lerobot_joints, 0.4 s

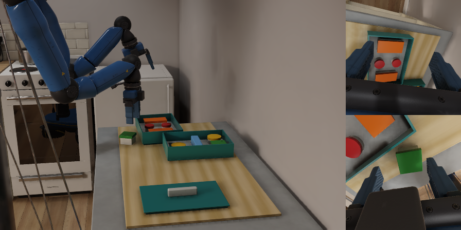R joints -38 16 89 0 -106 61, 437 66 115, 0 -1 -100, -39 -92 1, 76. L joints 11 9 126 0 -114 -98, 498 301 265, 35 7 -93, 93 4 35, 94. Torso joints 783. Base. Camera 323 -1632 627, 16 95 -28, 99 -16 -1
{"right_j1.pos": -38.2, "right_j2.pos": 16.3, "right_j3.pos": 89.3, "right_j4.pos": -0.2, "right_j5.pos": -105.8, "right_j6.pos": 61.2, "right_grip.pos": 81, "left_j1.pos": 11.3, "left_j2.pos": 9.3, "left_j3.pos": 126.1, "left_j4.pos": -0.2, "left_j5.pos": -114.3, "left_j6.pos": -98.5, "left_grip.pos": 100, "t1.pos": 782.7, "forward.pos": 0.0, "left.pos": 0.0, "turn_left.pos": 0.0}

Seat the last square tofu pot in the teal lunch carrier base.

{"right_j1.pos": -38.3, "right_j2.pos": 16.5, "right_j3.pos": 89.0, "right_j4.pos": -0.2, "right_j5.pos": -105.7, "right_j6.pos": 61.2, "right_grip.pos": 81, "left_j1.pos": 11.5, "left_j2.pos": 9.3, "left_j3.pos": 125.8, "left_j4.pos": 0.0, "left_j5.pos": -114.1, "left_j6.pos": -98.6, "left_grip.pos": 100, "t1.pos": 782.7, "forward.pos": 1.7, "left.pos": 3.4, "turn_left.pos": -0.9}
